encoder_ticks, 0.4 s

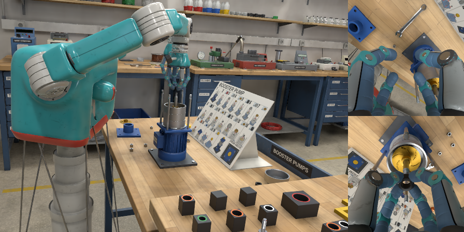R joints 122 24 -82 82 119 -88 -31, 392 49 289, 0 0 -100, -40 92 0, 15, tips 0 -14 122, 15 0 122, 0 15 123, -14 0 123. L joints 121 74 -87 119 -57 89 91, 362 218 310, 0 0 -100, 92 39 0, 39, tips 0 26 123, 26 0 123, 0 -26 123, -26 0 123. Torso joints 351. Base. Camera 442 -1094 498, -4 96 -27, 100 7 7
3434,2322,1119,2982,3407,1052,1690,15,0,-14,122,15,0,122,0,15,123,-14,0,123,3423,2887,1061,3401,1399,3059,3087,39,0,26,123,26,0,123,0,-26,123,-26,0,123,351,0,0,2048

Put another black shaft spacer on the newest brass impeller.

3411,2318,1109,3006,3385,1078,1705,0,0,-2,115,-2,-2,112,0,-3,113,3,-2,113,3423,2887,1061,3401,1399,3059,3087,39,0,26,123,26,0,123,0,-26,123,-26,0,123,351,0,0,2048
